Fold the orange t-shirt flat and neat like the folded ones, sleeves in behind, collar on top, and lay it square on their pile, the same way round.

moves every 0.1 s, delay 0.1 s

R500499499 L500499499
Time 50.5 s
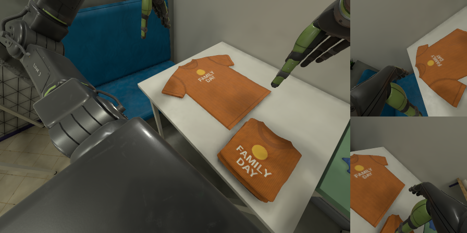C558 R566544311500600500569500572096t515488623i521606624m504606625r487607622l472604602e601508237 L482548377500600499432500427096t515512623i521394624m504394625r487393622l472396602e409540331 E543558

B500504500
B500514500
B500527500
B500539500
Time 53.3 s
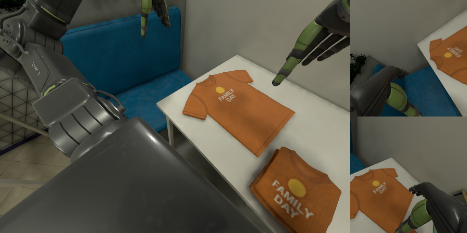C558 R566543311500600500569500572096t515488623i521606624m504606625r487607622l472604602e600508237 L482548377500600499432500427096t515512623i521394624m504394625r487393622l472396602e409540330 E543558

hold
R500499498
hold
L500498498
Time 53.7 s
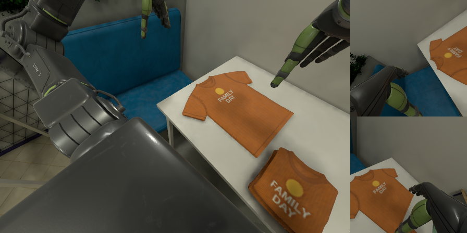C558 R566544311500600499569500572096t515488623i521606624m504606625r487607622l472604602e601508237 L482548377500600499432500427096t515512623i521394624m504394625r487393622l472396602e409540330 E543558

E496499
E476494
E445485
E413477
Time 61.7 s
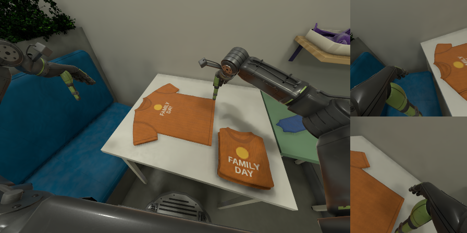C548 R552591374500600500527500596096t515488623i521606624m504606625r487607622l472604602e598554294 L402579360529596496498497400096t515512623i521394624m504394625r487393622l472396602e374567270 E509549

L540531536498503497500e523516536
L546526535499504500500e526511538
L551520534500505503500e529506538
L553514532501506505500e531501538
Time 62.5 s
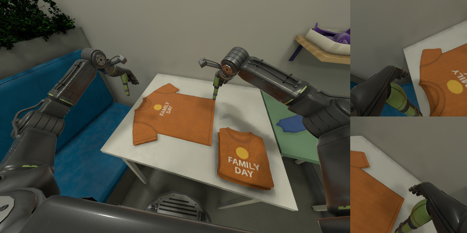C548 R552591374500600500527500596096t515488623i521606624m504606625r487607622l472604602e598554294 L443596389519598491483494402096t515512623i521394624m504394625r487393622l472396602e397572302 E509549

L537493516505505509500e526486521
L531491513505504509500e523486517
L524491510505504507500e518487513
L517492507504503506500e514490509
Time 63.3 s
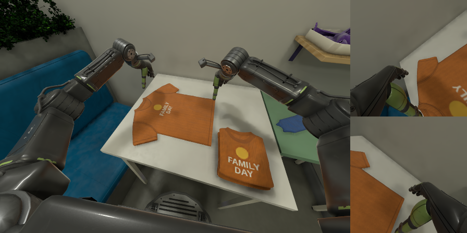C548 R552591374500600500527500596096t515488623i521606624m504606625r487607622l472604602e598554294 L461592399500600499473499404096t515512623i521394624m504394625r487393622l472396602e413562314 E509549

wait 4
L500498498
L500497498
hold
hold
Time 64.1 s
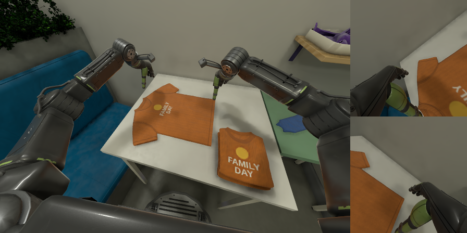C548 R552591374500600500527500596096t515488623i521606624m504606625r487607622l472604602e598554294 L461592399500600500473500404096t515512623i521394624m504394625r487393622l472396602e412562314 E509549

hold
R501502499t500508501i500493501m500492500r500492500l500494503 L501502499t500492501i500507501m500508500r500508500l500506503
R500504500t500512501i500488501m500488500r500488500l500491505 L501504499t500489501i500512501m500512500r500512500l500509505
R500506500t500512501i500486501m500488500r500488500 L501506499t500487501i500514501m500512500r500512500
R500507500t500512500i500488500m500488500r500488500l501494503 L501507500t500488500i500511500m500512500r500512500l501506503
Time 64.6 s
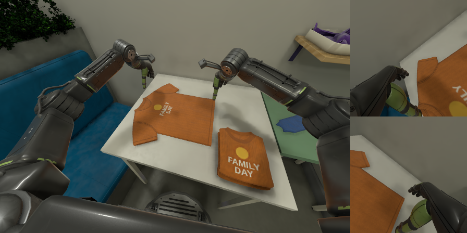C548 R552592374500600500527500596089t515495624i521598626m504600625r488600622l472599605e598555294 L461592399500600500473500404089t515505624i521402626m504401625r488400622l472401605e412563314 E509549

R501509500i500495500m500493500r500494500l501493503 L501509500t500495500i500501500m500503500r500506500l501505502
R501509500t500510500i500496500m500497500r500494500l501493502 L501509500t500490500i500505500m500503500r500507500l501507502
R500510500t500504500i500496500m500496500r500496500l500497501 L501510500t500495500m500505500l500503501
R500510500t500511500i500494500r500496500l500496500 L501510500i500504500m500505500r500504500l500505501
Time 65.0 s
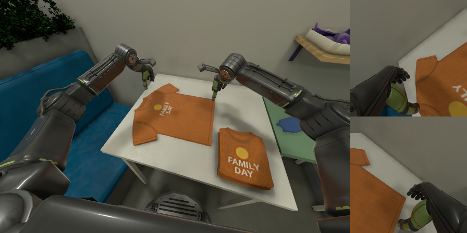C548 R552597374500600500527500596067t515507624i521588626m504589625r488589622l473590609e598557294 L461597399500600500473500404070t515495624i521410626m504409625r488411622l473409608e413564314 E509549

R500511500t501523497i500488499m500492499 L500511500i500503500m500505500
R500511500t500503500i500498500m500499500l500498500 L501511501t500489500i500505500
R500511500t500492500i500503500m500499500 L501511501t499500500i500502500
R500511501 L501511500t500502500
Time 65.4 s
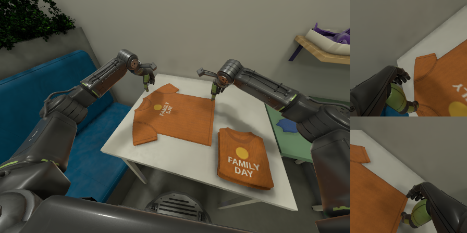C548 R552602375500600500527500596042t516524623i521578625m504583625r488585622l473586609e597559294 L461602400500600500473500404058t515489624i521416626m504415625r488415622l473414609e413567313 E509549

R500511501 L501510500
R500511500 L501510500
R500510500 L501510500
R500509500 L501509500
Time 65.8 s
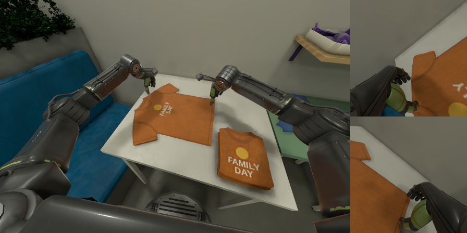C548 R552607376500600500527500596059t515510624i521584625m504584625r488585622l473587609e597562294 L462607400500600500473500404059t515490624i521416626m504416625r488415622l473414609e414569313 E509549

R500508500500501500500 L501508501500501500500
R501508500 L501507500
R501507500 L500506500
R500505500 L500505500
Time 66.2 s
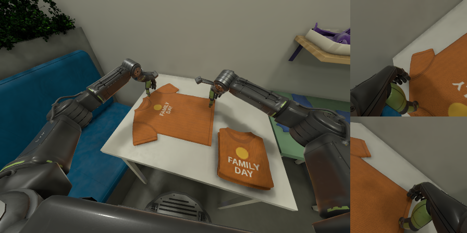C548 R552612376500600500527500596059t515510624i521584625m504584625r488585622l473587609e596564294 L462612401500600500472500404059t515490624i521416626m504416625r488415622l473414609e415571313 E509549

R500502499
L501500499
hold
hold
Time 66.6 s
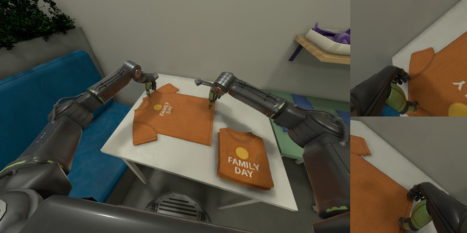C548 R552613376500600500527500596059t515510624i521584625m504584625r488585622l473587609e596565294 L462613401500600500472500404059t515490624i521416626m504416625r488415622l473414609e415572313 E509549

R500500499 L501500498
R500502499 L501502498
R500503499 L501503499
R501504499e500499500 L501503499
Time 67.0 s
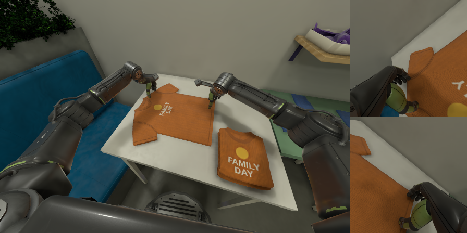C548 R552614376500600500527500596059t515510624i521584625m504584625r488585622l473587609e596566294 L462614401500600500472500404059t515490624i521416626m504416625r488415622l473414609e415572313 E509549

R501505499 L501504499
R501505499 L501505498
R500505499 L502505498
R500504499 L502504499
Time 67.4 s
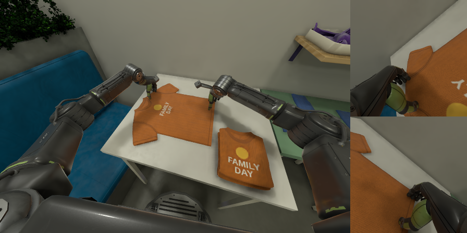C548 R552617376500600500527500596059t515510624i521584625m504584625r488585622l473587609e596566294 L463617401500600500472500404059t515490624i521416626m504416625r488415622l473414609e415573313 E509549

R500504499 L501503499
R500503499 L501503499
hold
hold
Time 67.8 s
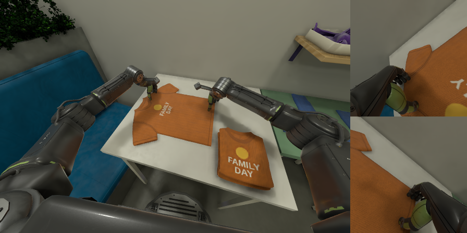C548 R552619376500600500527500596059t515510624i521584625m504584625r488585622l473587609e595567294 L463619401500600500472500404059t515490624i521416626m504416625r488415622l473414609e416574312 E509549

hold
R500500499 L500500499
R500502499 L500501499
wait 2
Rt500507500i500494500m500494500r500494500l500493500 L500501499t500494500i500505500m500506500r500506500l500505500
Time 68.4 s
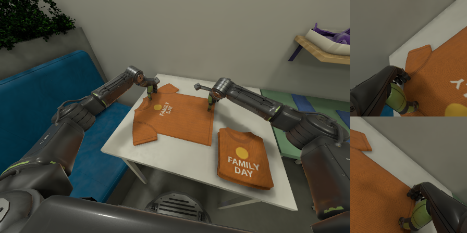C548 R552619376500600500527500596059t515510624i521584625m504584625r488585622l473587609e595567294 L463619401500600500472500404060t515491624i521416626m504416625r488415622l473414609e416574313 E509549

Rt500512500i500488500m500488500r500488500l500487500 Lt500488500i500512500m500512500r500512500l500511500
Ri500488500m500488500r500488500 Lm500512500r500512500l500511500
Ri500497500m500499500r500494500l500496500 Lt500494500i500503500m500501500r500506500l500505500
Rt501521495i500490498m500496499r500495500l500497500 Lt501480496i500510498m500505499r500505500l500505500
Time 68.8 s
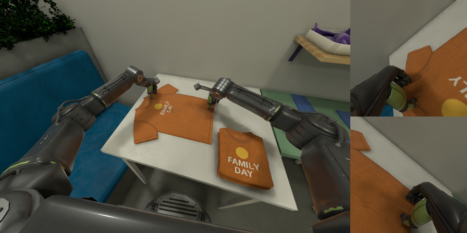C548 R552619376500600500527500596038t515520624i521573626m504573625r488574622l473575609e595567294 L463619401500600500472500404040t515482625i521426626m504427625r488426622l473425609e416574313 E509549

R501500500t503533489i499484496m500492498r500496500l500497500 Lt503467490i499517496m500509498r500505500l500505500
Rt503531489i499482496m500490498r500496500l500496500 Lt503466488i499519495m500511497
Rt501515495i500490498m500492499r500495500l500494500 Lt502481493m500509498r500506500l500506500
Rt499499502i500496500r500494500l500493500 Lt500499501i500505499m500505500r500507500l500507500
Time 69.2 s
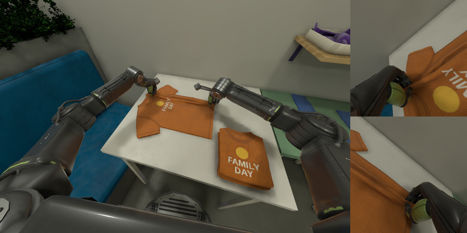C548 R552620376500600500527500596003t517547617i520562623m504566623r488569622l472572609e595567294 L463620401500600500472500404003t517455618i520439623m504435623r488431622l473430610e416575312 E509549

Rt499494504i500497500m500498501r500494500l500494500 Lt499505503i500503500m500502501r500507500
Rt499493504i500498500r500494500l500495500 Lt499507504i501502501m500501501r500505500l500505500
Rt499493503l500496500 Lt499508503i501501501r500504500l500504500
Rt499494502i500501501m500500501r500496500l500497500 Lt499507503i500499501m500500501
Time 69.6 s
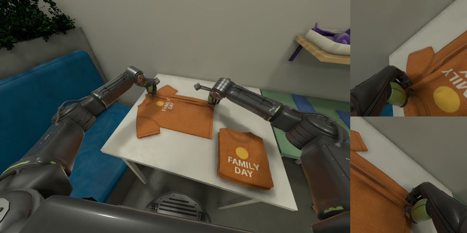C548 R552620376500600500527500596006t516541621i520561624m504563624r488562622l472564609e595567294 L463619401500600500472500404006t516460621i521440624m504437624r488439622l472437610e416575312 E509549

Rt499495502l500498500 Lr500503500l500502500
Rt499495502i500502501 Lt500504502m500500501
Rr500499500l500499500 Lt500503501i500499501l500502500
Ri500501500r500499500l500498500 Lm500501501r500501500
Lr500501500
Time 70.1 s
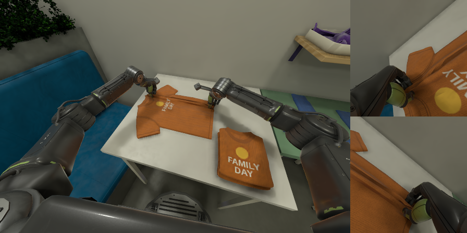C548 R552619377500600500527500596014t515534624i520562625m504563625r488559622l472561609e595567294 L463619401500600500472500404012t515466624i520439625m504438625r488442622l472440610e416574313 E509549

Lr500502500l500501500
hold
Rt501507498i500496500m500497500 Lt500492498i500504499m500503499
Rt502519493i500489497m500494498 Lt502480493i500511497m500506498
Rt504530486i500483494m500491497r500499500 Lt504470486i499517493m500509496l500501500
Rt503527487i500484494m500492497r500498500l500499500 Lt504472486i499516493m500509496r500501500l500502500
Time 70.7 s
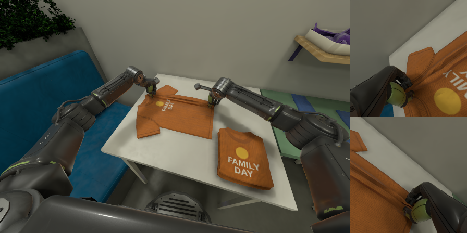C548 R552619376500600500527500596005t516540622i521559624m504561624r488558622l472560609e595567294 L463619401500600500472500404004t516461622i521442624m504441624r488444622l472442610e416574313 E509549

Rm500492497 Li499517493r500502500
R500499499t503525487r500498500l500498500
Rt503525486i498483493m501491497r500498500l500498500 Lt504474487i500519493m501509497r500502499l500501500
Rt503526486i498482493r500498500l500498500 Ll500502500
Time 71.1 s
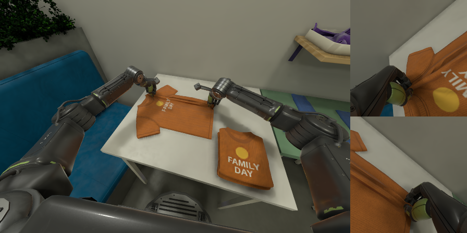C548 R552619376500600500527500596000t517543622i522559625m503559624r488556622l472558609e595567294 L463619401500600500472500404001t515458621i519441625m504442624r487445622l472443610e416574313 E509549

Rm501491497 Lt504474486i501520492r500502500
Rr500498500l500498500 Lt504473486i501521491m501510496r500503500l500502500
R500499499t502527485i497481492m500490496
R500496499 L500498499
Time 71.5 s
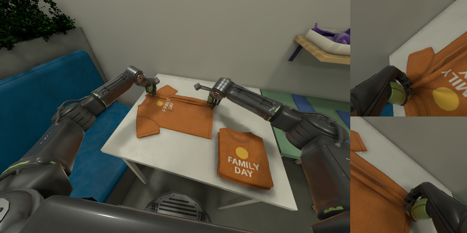C548 R552619376500600500527500596000t518543622i523558625m504558625r488554622l472556609e595567294 L463619401500600500472500404000t515457621i518441625m505443625r487447622l472446610e416574313 E509549

R500493499 L500494499m500510496
R500489499m501490496r500499500 L500490499l501501500
R500487499t502528485l501499500 L500486498
R501486499 L500485498t505473486i504522491m501510495
